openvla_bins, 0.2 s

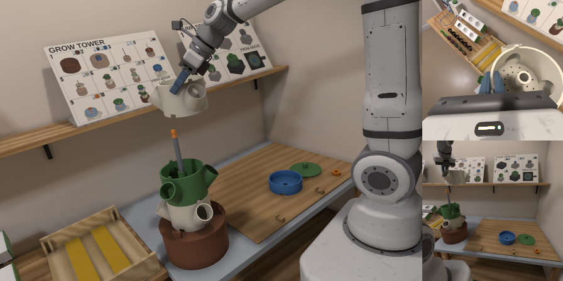R -101 -146 819, -57 74 36, 9 -37 92, 8. Camera 698, -16 -92 -36

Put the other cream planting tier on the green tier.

113 146 102 127 119 125 1
